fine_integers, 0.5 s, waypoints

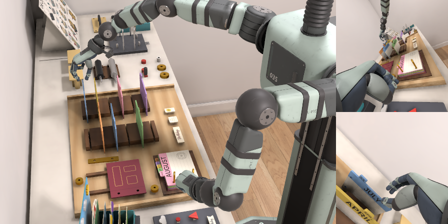R 534 -626 147, 11 7 -99, 96 -25 9, 18, tips 13 24 105, 19 54 106, 5 55 106, -8 34 55. L 423 12 101, -21 -32 -92, -30 92 -25, 0, tips 18 -37 68, 14 -41 105, 5 -36 63, -8 -34 56. Base. Camera 905 812 1087, -36 -71 -60, -89 45 1
53428,-62626,14722,24695,19119,2056,1828,1286,2377,10479,1946,5437,10555,545,5492,10572,-816,3370,5514,42311,1231,10084,3931,-28213,4218,0,1785,-3707,6781,1434,-4058,10474,534,-3627,6277,-822,-3394,5608,0,0,0

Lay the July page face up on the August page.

53194,-62762,10952,24763,19213,1902,1799,1301,2457,10478,1944,5392,10553,543,5498,10569,-815,3383,5496,42350,1233,10058,3932,-28212,4216,0,1857,-3703,6822,1453,-4009,10483,544,-3610,6320,-801,-3411,5555,-14,47,3
